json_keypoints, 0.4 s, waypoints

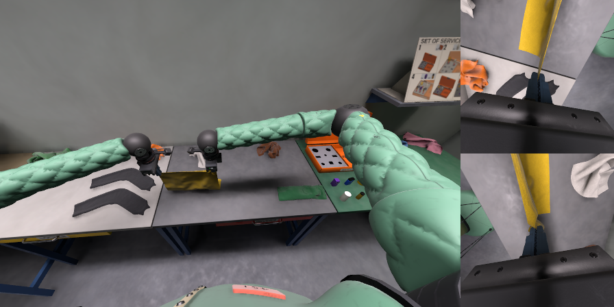R 630 36 1005, 17 0 -99, 99 0 17, 2. L 630 294 1006, 16 -1 -99, -99 0 -16, 2. Base. Head -5 44. Camera 146 -3 1582, 71 -6 -70, -9 -100 0
{"right": {"points": [609.9, 36.5, 1123.7, 619.5, 36.2, 1003.5, 641.0, 36.2, 1007.2]}, "left": {"points": [610.8, 294.9, 1124.4, 619.5, 294.0, 1004.2, 641.1, 294.0, 1007.8]}, "base": [0.0, 0.0, 0.000], "head": [-0.088, 0.767]}

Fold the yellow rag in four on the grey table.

{"right": {"points": [569.3, 36.5, 1092.6, 577.8, 36.3, 972.5, 597.6, 36.3, 975.6]}, "left": {"points": [570.4, 294.8, 1092.9, 578.1, 294.0, 972.7, 597.9, 293.9, 975.6]}}
